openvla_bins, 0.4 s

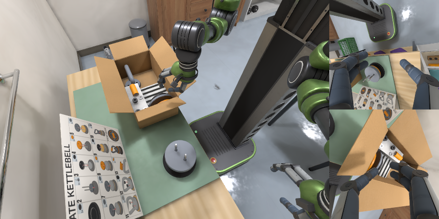R 10 -95 643, -49 30 82, -76 -60 -23, 24, tips 0 -21 146, 12 20 146, -12 20 147. L 333 215 452, 2 14 99, 8 99 -14, 70, tips 0 44 145, 12 -43 147, -12 -43 147. Base. Camera 776, -5 -55 -83

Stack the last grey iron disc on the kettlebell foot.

113 116 145 114 178 152 48 128 128 128 128 128 128 128 128 128 128 128 128 128 128 128 142 128 128 128 128 128 128 128 128 128 128 128 128
